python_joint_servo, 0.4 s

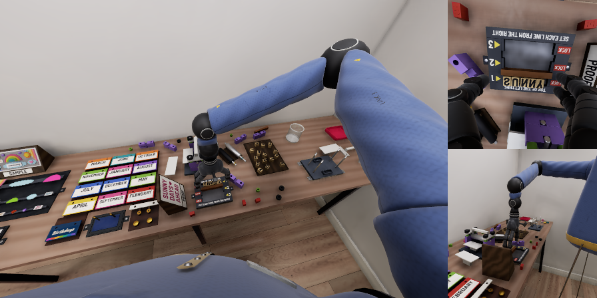R joints 97 3 -112 118 -68 -5 90, 504 138 76, 1 -1 -100, -40 92 -1, 125, tips 0 -74 177, 15 73 178, -15 74 179. Torso joints 807. Base. Camera 135 13 754, 66 12 -75, 18 -98 0
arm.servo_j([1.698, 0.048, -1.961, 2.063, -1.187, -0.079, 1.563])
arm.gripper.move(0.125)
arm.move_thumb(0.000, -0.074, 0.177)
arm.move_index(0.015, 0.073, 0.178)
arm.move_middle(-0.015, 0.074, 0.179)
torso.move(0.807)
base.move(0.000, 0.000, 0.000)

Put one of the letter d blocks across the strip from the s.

arm.servo_j([1.745, 0.174, -2.006, 2.054, -1.142, -0.039, 1.176])
arm.gripper.move(0.095)
arm.move_thumb(0.000, -0.062, 0.177)
arm.move_index(0.015, 0.053, 0.178)
arm.move_middle(-0.015, 0.055, 0.178)
